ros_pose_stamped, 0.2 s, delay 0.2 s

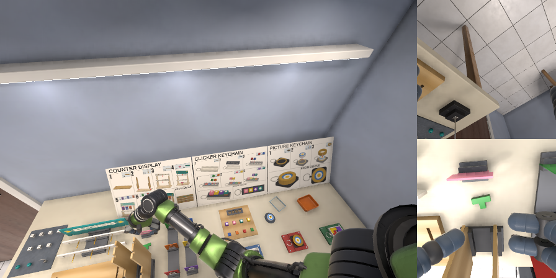R 406 220 938, -11 7 -99, 2 -100 -8, 38, tips 0 -28 129, 12 27 131, -12 27 131. L 93 582 976, 1 34 -94, -74 63 22, 126, tips 0 75 145, 12 -74 147, -12 -74 147. Base. Camera 114 -13 1751, 71 -13 -69, -18 -98 0
right_pose: {position: {x: 0.4064, y: 0.2195, z: 0.9380}, orientation: {x: -0.998, y: -0.011, z: 0.056, w: 0.038}}
right_gripper: {position: 0.0384}
right_thumb: {thumb_x: 0.0000, thumb_y: -0.0283, thumb_z: 0.1294}
right_index: {index_x: 0.0115, index_y: 0.0272, index_z: 0.1307}
right_middle: {middle_x: -0.0115, middle_y: 0.0271, middle_z: 0.1309}
left_pose: {position: {x: 0.0935, y: 0.5822, z: 0.9757}, orientation: {x: -0.400, y: 0.900, z: 0.154, w: 0.073}}
left_gripper: {position: 0.1261}
left_thumb: {thumb_x: 0.0000, thumb_y: 0.0752, thumb_z: 0.1454}
left_index: {index_x: 0.0115, index_y: -0.0741, index_z: 0.1465}
left_middle: {middle_x: -0.0115, middle_y: -0.0741, middle_z: 0.1465}
base: {forward: 0.0000, left: 0.0000, turn_left: 0.000}

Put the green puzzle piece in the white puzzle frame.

right_pose: {position: {x: 0.3866, y: 0.2388, z: 0.8805}, orientation: {x: -0.998, y: -0.009, z: 0.066, w: 0.003}}
right_thumb: {thumb_x: 0.0000, thumb_y: -0.0284, thumb_z: 0.1294}
right_index: {index_x: 0.0115, index_y: 0.0273, index_z: 0.1307}
right_middle: {middle_x: -0.0115, middle_y: 0.0272, middle_z: 0.1308}
left_pose: {position: {x: 0.0930, y: 0.5821, z: 0.9757}, orientation: {x: -0.401, y: 0.900, z: 0.154, w: 0.073}}
base: {forward: -0.0001, left: -0.0001, turn_left: 0.000}
